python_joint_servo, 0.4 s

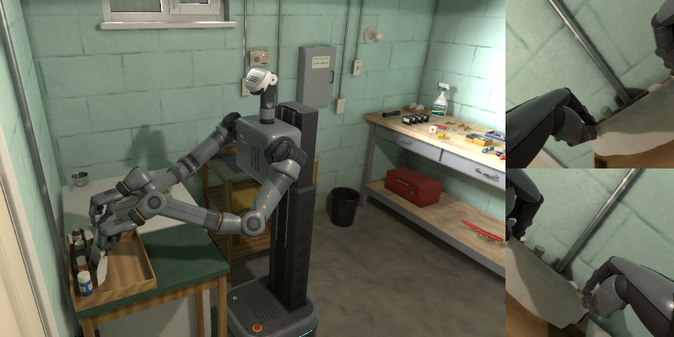R joints 53 13 -41 71 -3 -60 56, 768 2 146, 42 2 -91, 91 2 42, 0, tips 17 39 122, 24 54 123, 6 45 64, -14 43 56. L joints 40 21 -20 81 2 -57 36, 779 188 147, 42 1 -91, -91 -5 -42, 0, tips 13 -37 124, 24 -48 124, 6 -45 63, -14 -43 56. Torso joints 647. Base. Camera 871 1272 886, -47 -78 -41, -86 51 1
right.servo_j([0.923, 0.221, -0.716, 1.244, -0.060, -1.055, 0.983])
right.gripper.move(0.000)
right.move_thumb(0.017, 0.039, 0.122)
right.move_index(0.024, 0.054, 0.123)
right.move_middle(0.006, 0.045, 0.064)
right.move_ring(-0.014, 0.043, 0.056)
left.servo_j([0.701, 0.365, -0.351, 1.416, 0.030, -0.997, 0.631])
left.gripper.move(0.000)
left.move_thumb(0.013, -0.037, 0.124)
left.move_index(0.024, -0.048, 0.124)
left.move_middle(0.006, -0.045, 0.063)
left.move_ring(-0.014, -0.043, 0.056)
torso.move(0.647)
base.move(0.000, 0.000, 0.000)

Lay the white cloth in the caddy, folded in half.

right.servo_j([0.696, 0.269, -0.809, 1.437, -0.349, -1.015, 1.169])
right.move_thumb(0.018, 0.045, 0.120)
right.move_index(0.024, 0.049, 0.122)
right.move_ring(-0.013, 0.042, 0.056)
left.servo_j([0.420, 0.359, -0.364, 1.623, -0.184, -0.854, 0.721])
left.move_thumb(0.018, -0.053, 0.120)
left.move_index(0.023, -0.037, 0.119)
left.move_middle(0.006, -0.045, 0.064)
left.move_ring(-0.013, -0.042, 0.057)
torso.move(0.648)
